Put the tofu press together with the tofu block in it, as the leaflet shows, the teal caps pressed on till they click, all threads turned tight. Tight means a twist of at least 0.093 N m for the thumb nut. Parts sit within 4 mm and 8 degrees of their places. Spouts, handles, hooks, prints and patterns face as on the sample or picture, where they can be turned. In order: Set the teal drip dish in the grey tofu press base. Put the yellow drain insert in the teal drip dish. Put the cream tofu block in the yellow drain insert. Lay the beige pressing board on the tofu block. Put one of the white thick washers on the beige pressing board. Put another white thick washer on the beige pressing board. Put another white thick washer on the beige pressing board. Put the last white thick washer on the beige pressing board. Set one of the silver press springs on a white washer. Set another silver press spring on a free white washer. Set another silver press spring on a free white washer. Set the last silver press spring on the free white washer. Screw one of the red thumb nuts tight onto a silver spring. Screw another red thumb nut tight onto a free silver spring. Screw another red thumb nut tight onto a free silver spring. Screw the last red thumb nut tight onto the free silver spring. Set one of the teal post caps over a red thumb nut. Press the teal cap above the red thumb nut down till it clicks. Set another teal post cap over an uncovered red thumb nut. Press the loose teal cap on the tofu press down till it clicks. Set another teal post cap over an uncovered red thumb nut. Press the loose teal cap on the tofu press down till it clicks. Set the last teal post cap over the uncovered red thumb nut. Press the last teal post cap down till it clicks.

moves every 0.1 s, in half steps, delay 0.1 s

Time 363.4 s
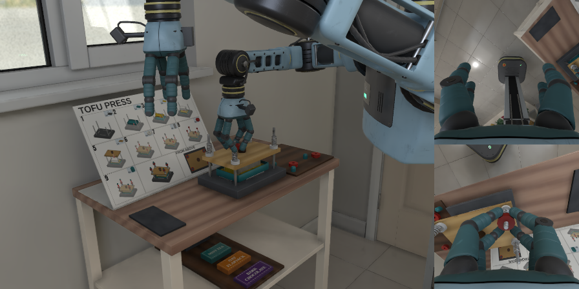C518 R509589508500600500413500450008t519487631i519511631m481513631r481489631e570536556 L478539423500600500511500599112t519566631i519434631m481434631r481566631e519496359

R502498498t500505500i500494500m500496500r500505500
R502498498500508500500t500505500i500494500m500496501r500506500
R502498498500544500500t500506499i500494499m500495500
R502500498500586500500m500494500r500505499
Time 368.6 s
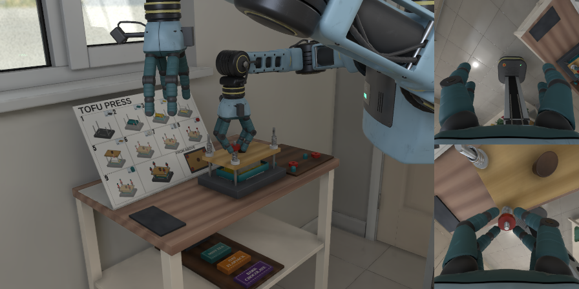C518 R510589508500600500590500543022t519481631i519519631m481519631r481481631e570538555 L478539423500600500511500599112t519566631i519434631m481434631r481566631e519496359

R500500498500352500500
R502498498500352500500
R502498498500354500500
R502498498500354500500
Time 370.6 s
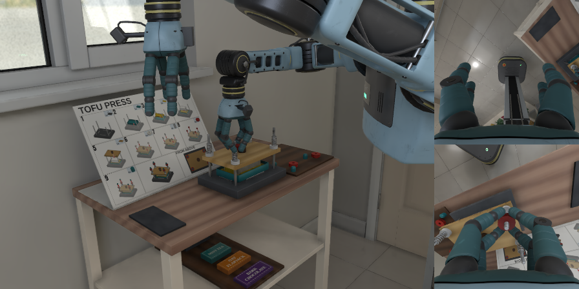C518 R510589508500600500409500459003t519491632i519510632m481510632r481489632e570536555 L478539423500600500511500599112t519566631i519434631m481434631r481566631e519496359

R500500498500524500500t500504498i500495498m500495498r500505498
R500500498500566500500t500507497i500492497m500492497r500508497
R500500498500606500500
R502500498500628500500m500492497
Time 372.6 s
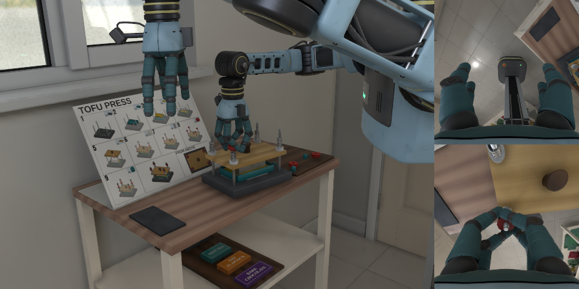C518 R509590509500600500590500544000t519488633i519496627m481514634r481504628e570538555 L477539423500600500511500599112t519566631i519434631m481434631r481566631e519496359

hold
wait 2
Rt500507497i500510504m500491496r500490503
Rt500499497i500518504m500499497r500483503
Rt500494497i500523504m500505497r500478503
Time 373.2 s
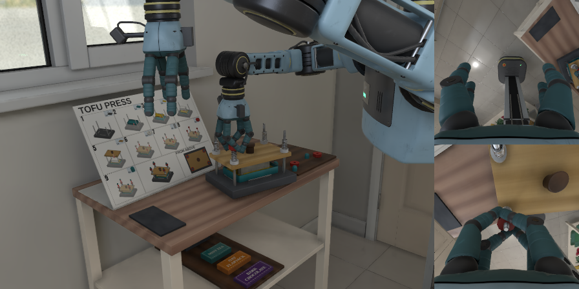C518 R509590509499600501592500539000t519487634i519496627m481514634r481504628e570539555 L478539423500600500511500599112t519566631i519434631m481434631r481566631e519496359

Ri500526505m500505498r500475504
Ri500531506r500471505
Ri500536506r500467505
Ri500541506r500462505
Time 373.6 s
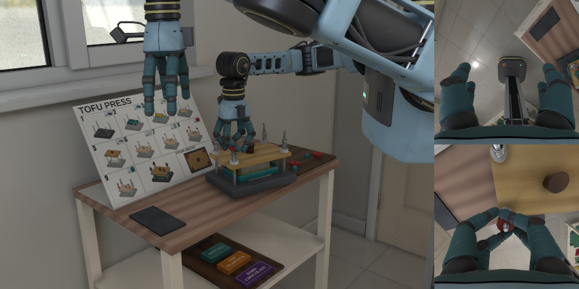C518 R509590509499600501592500540000t519481631i519495625m481519631r481503626e570539555 L478539423500600500511500599112t519566631i519434631m481434631r481566631e519496359

Ri500545506r500458505
Ri500550506r500453505
Ri500555506r500450505
Ri500549504r500454503
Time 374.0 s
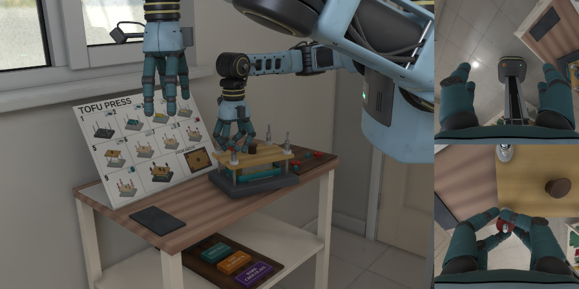C518 R509590508499600500591501540005t519481631i519503625m481519631r481495626e570539555 L477539423500600500511500599112t519566631i519434631m481434631r481566631e519496359

Ri500502501r500499501
Ri500480501r500519501
R500500500i500475501r500523501
Ri500483500r500516500
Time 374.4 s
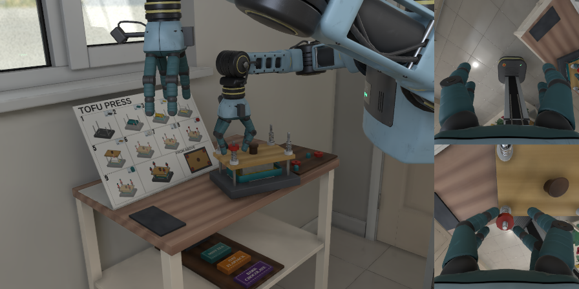C518 R510589508500600500592500538039t519481631i519537631m481519631r481465631e570539555 L478539423500600500511500599112t519566631i519434631m481434631r481566631e519496359

hold
hold
hold
R502488498
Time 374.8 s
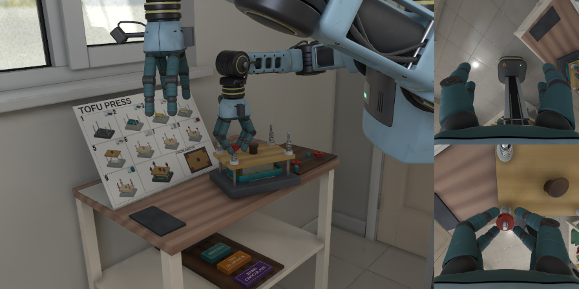C518 R510589508500600500592500538023t519481631i519520631m481519631r481480631e570539555 L478539423500600500511500599112t519566631i519434631m481434631r481566631e519496359

R504476499
R509452505500496500500
R522436515500490500500
R547436539500478500500
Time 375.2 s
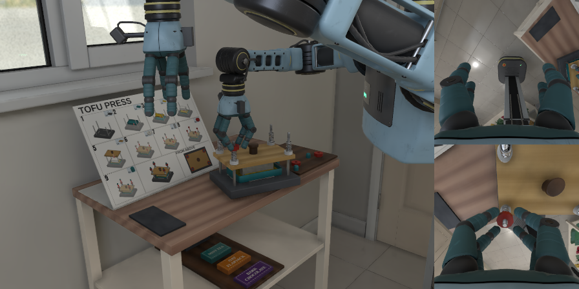C518 R510586509500600500592500539022t519481631i519520631m481519631r481481631e570538555 L478539423500600500511500599112t519566631i519434631m481434631r481566631e519496359

R574448563500470500500
R593464582500464500500
R604476590500462500500
R606486592502460498500e654428500
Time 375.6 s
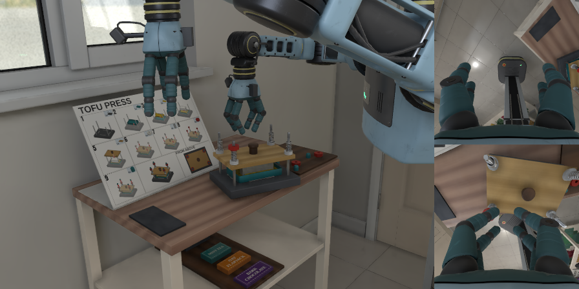C518 R519577517499600500586501551022t519481631i519520631m481519631r481481631e583530559 L478539423500600500511500599112t519566631i519434631m481434631r481566631e519496359

R608490593502460498500e654434482
R608494593500460498500e649442465
R608498593500460498500e642448452
R606512592500460498500e630450442
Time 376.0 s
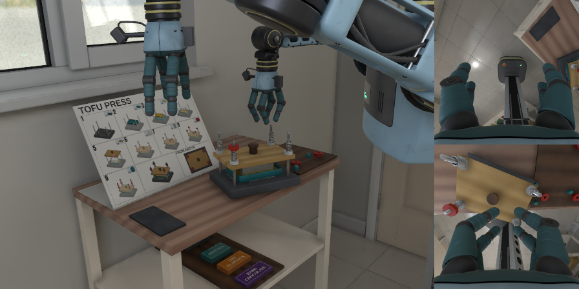C518 R536576532499600500573500569022t519481631i519520631m481519631r481481631e609519557 L478539423500600500511500599112t519566631i519434631m481434631r481566631e519496359

R602528588500460498500e606460441
R588558576500460498500e574472452
R572586561502460500500e547484467
R549612541502460500500
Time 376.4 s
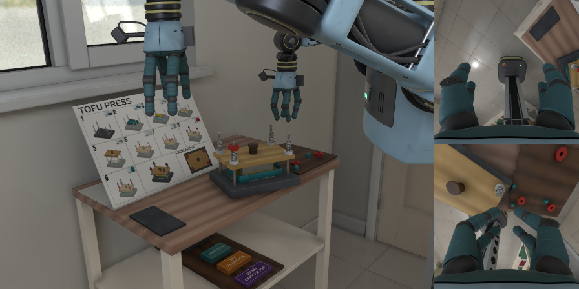C518 R552580547500600499556501583022t519481631i519520631m481519631r481481631e628512548 L478539423500600500511500599112t519566631i519434631m481434631r481566631e519497359

R531624525502460500500
R517622511502464500500
R508610501502468500500
R505582497502476500500
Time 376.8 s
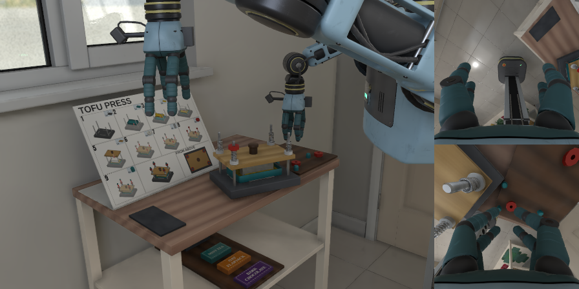C518 R558599553500600499536501593022t519481631i519520631m481519631r481481631e628511548 L478539423500600500511500599112t519566631i519434631m481434631r481566631e519497359

R503554496502482500500
R503528496
R500512498
R502504498
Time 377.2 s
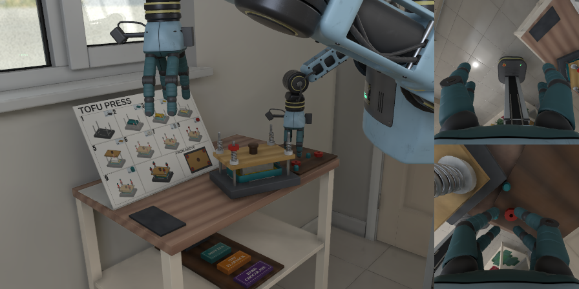C518 R558610553500600500525500597022t519481631i519520631m481519631r481481631e623513551 L478539423500600500511500599112t519566631i519434631m481434631r481566631e519497359

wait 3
R500498498
hold
hold
R509498505500498500500
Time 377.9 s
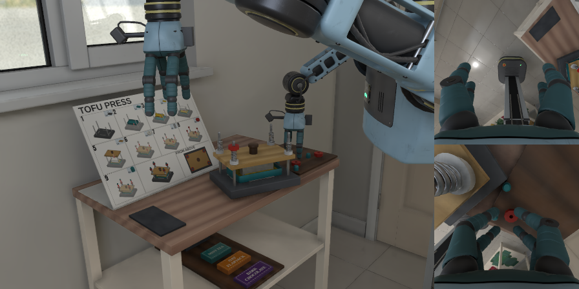C518 R558611553500600500525500597022t519481631i519520631m481519631r481481631e622513551 L478539423500600500511500599112t519566631i519434631m481434631r481566631e519497359

R518498513500494500500e515500492
R536498530500486500500
R554498544500478500500
R574500561500470500500
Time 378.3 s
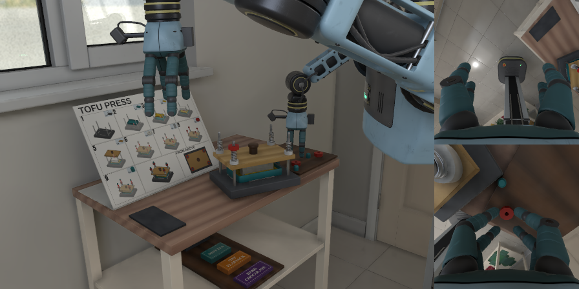C518 R562611556500600500520500598022t519481631i519520631m481519631r481481631e624513550 L478539423500600500511500599112t519566631i519434631m481434631r481566631e519497359

R589500572500466500500
R588498574500466500500
R579498566500468500500e532490474
R559498551502476500500
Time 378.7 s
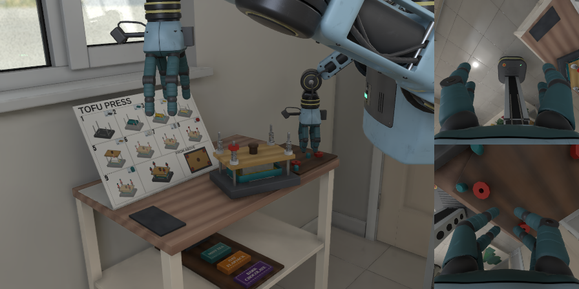C518 R575611567500600500502500600022t519481631i519520631m481519631r481481631e630509545 L478539423500600500511500599112t519566631i519434631m481434631r481566631e519497359

R541498534502482500500
R524498518
hold
R506498501
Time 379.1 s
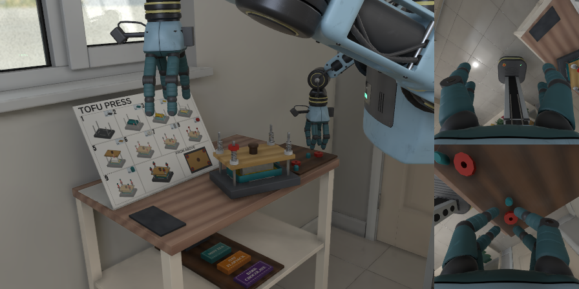C518 R581611573499600500493500600022t519481631i519520631m481519631r481481631e634508543 L478539423500600500511500599112t519566631i519434631m481434631r481566631e519497359

hold
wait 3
R506500503
R511500508
R517500511500502500500
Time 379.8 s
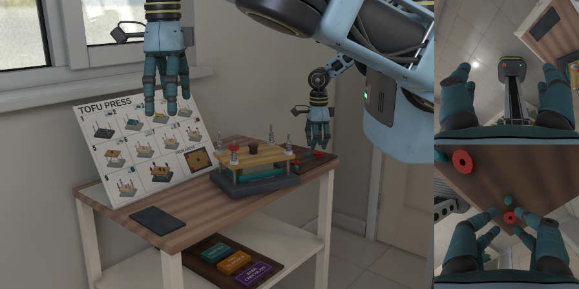C518 R582611573500600500492500600022t519481631i519520631m481519631r481481631e634508543 L478539423500600500511500599112t519566631i519434631m481434631r481566631e519497359

R519498511
hold
hold
R504498501
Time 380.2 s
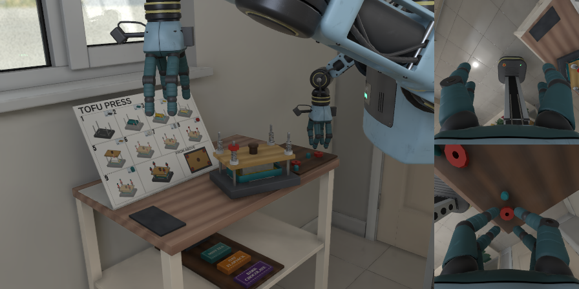C518 R584611575500600500493500600022t519481631i519520631m481519631r481481631e635508542 L478539423500600500511500599112t519566631i519434631m481434631r481566631e519497359

hold
hold
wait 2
R502508498
R502518498
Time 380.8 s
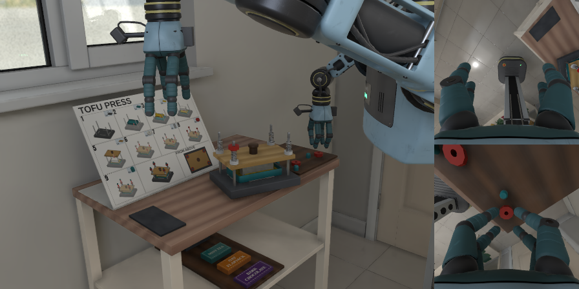C518 R584611575500600500493500600022t519481631i519520631m481519631r481481631e635508542 L478539423500600500511500599112t519566631i519434631m481434631r481566631e519497359

R502534498
R500542498
R500540498
R500532498
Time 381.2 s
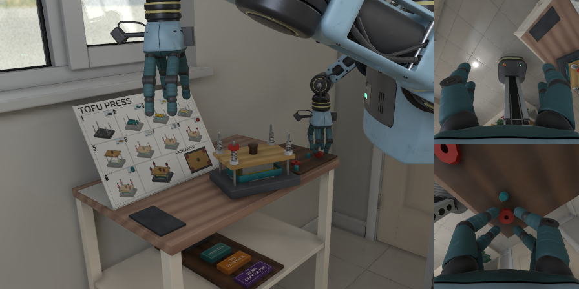C518 R585616575500600500493500600022t519481631i519520631m481519631r481481631e633509544 L478539423500600500511500599112t519566631i519434631m481434631r481566631e519497359

hold
hold
hold
R502500498t500504501i500494500m500494500r500506500
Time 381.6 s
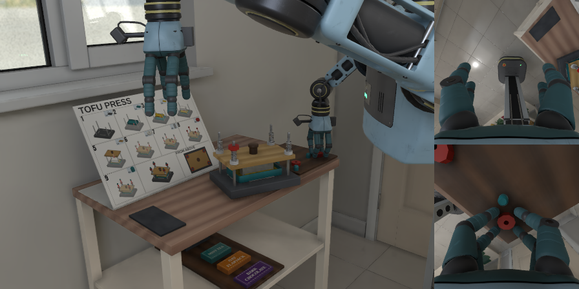C518 R584620575500600500493500600022t519481631i519520631m481519631r481481631e631511546 L478539423500600500511500599112t519566631i519434631m481434631r481566631e519497359

hold
R502500498t500505500i500494500m500494500r500506500
Rt500506500i500494500m500494500r500506500
Rt500506500i500494500m500494500r500506500
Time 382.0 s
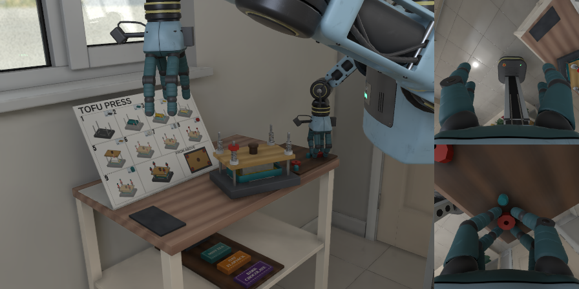C518 R584620575500600500493500600012t519486631i519514631m481513631r481486631e631511546 L478539423500600500511500599112t519566631i519434631m481434631r481566631e519497359

Rt500506500i500494500m500494500r500506500
Rt499500499i500499499m500500499r500506499
Rt499504498i500495498m500495498r500504498
Rt500505498i500493497m500493497r500505497
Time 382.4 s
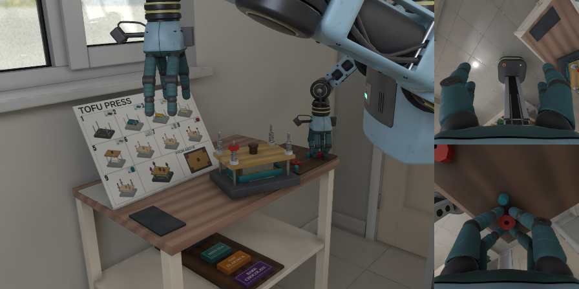C518 R584620575500600500493500600007t519488632i519511632m481512632r481491632e631511546 L478539423500600500511500599112t519566631i519434631m481434631r481566631e519497359

R500490498r500504498e509506495
R500480498e511498492
R499458496500496500500e516488484
R493440491500488500500e517480480
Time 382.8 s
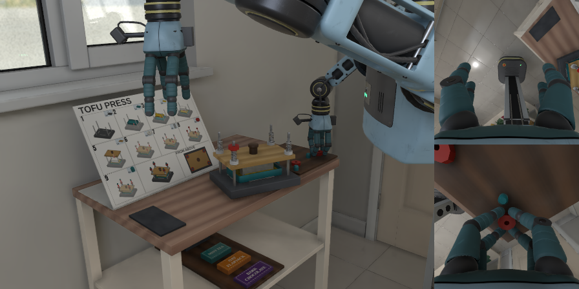C518 R584618575500600500493500600004t519490631i519510631m481510631r481491631e632511545 L478539423500600500511500599112t519566631i519434631m481434631r481566631e519497359

R477426476500476500500e517478478
R459420464500466500500e513478482
R444420453500458500500e506484489
R435422446500454500500
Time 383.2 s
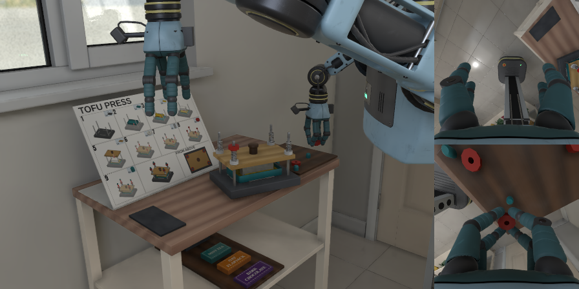C518 R580607572500600500480500598004t519490631i519510631m481510631r481491631e635507542 L478539423500600500511500599112t519566631i519434631m481434631r481566631e519497359

R429426443500452500500
R428428441500452500500
R428428441498452500500
R426428439498452500500
